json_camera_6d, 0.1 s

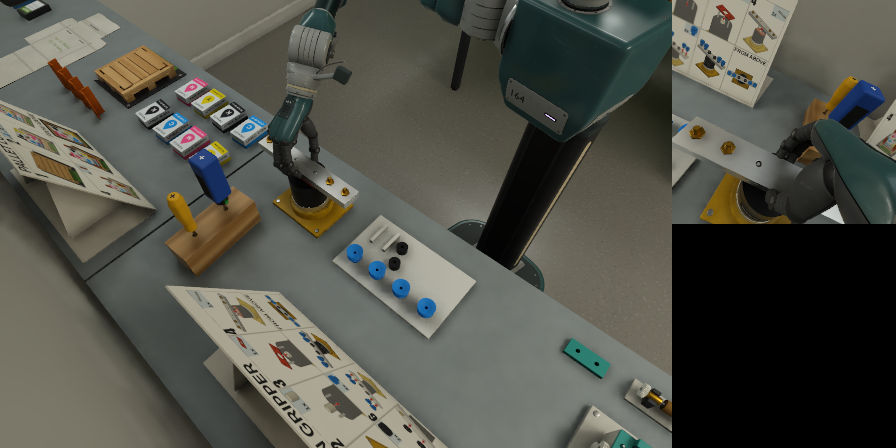R -66 -124 851, 24 70 68, -70 60 -37, 36, tips 15 21 124, 23 72 125, 6 72 125, -11 43 56, -22 42 51. Base. Camera 765, -6 -57 -82
{"arm": {"position": [-0.066, -0.124, 0.851], "rotation": [0.670, 0.389, -0.633, -0.704, 0.605, -0.373], "gripper": 0.036, "thumb": [0.015, 0.021, 0.124], "index": [0.023, 0.072, 0.125], "middle": [0.006, 0.072, 0.125], "ring": [-0.011, 0.043, 0.056], "little": [-0.022, 0.042, 0.051]}, "base": [0.000, 0.000, 0.000]}

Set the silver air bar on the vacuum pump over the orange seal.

{"arm": {"position": [-0.066, -0.122, 0.855], "rotation": [0.669, 0.389, -0.633, -0.704, 0.604, -0.373], "gripper": 0.021, "thumb": [0.018, 0.049, 0.116], "index": [0.022, 0.058, 0.122], "middle": [0.005, 0.058, 0.121], "ring": [-0.011, 0.043, 0.055], "little": [-0.022, 0.042, 0.051]}, "base": [0.000, 0.000, 0.000]}
